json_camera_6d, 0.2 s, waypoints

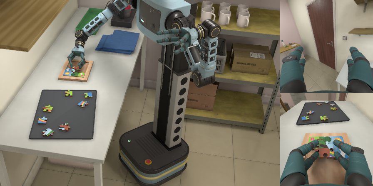R -416 -180 2404, -11 92 -38, -99 -10 5, 35, tips 19 -26 131, 19 25 131, -19 28 131, -19 -27 131. L 115 -209 1531, -87 32 -37, -48 -44 75, 112, tips 19 66 131, 19 -66 131, -19 -66 131, -19 66 131. Base. Camera 1381, 4 -80 -60
{"right": {"position": [-0.416, -0.180, 2.404], "rotation": [-0.012, -0.384, -0.923, -0.994, -0.100, 0.054], "gripper": 0.035, "thumb": [0.019, -0.026, 0.131], "index": [0.019, 0.025, 0.131], "middle": [-0.019, 0.028, 0.131], "ring": [-0.019, -0.027, 0.131]}, "left": {"position": [0.115, -0.209, 1.531], "rotation": [-0.080, -0.835, -0.544, -0.483, -0.445, 0.754], "gripper": 0.112, "thumb": [0.019, 0.066, 0.131], "index": [0.019, -0.066, 0.131], "middle": [-0.019, -0.066, 0.131], "ring": [-0.019, 0.066, 0.131]}, "base": [0.000, 0.000, 0.000]}

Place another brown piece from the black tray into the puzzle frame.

{"right": {"position": [-0.416, -0.177, 2.406], "rotation": [-0.013, -0.384, -0.923, -0.994, -0.100, 0.055], "gripper": 0.035, "thumb": [0.019, -0.026, 0.131], "index": [0.019, 0.025, 0.131], "middle": [-0.019, 0.010, 0.127], "ring": [-0.019, -0.010, 0.126]}, "left": {"position": [0.115, -0.209, 1.531], "rotation": [-0.080, -0.835, -0.545, -0.483, -0.446, 0.754], "gripper": 0.112, "thumb": [0.019, 0.066, 0.131], "index": [0.019, -0.066, 0.131], "middle": [-0.019, -0.066, 0.131], "ring": [-0.019, 0.066, 0.131]}, "base": [0.000, 0.000, 0.000]}
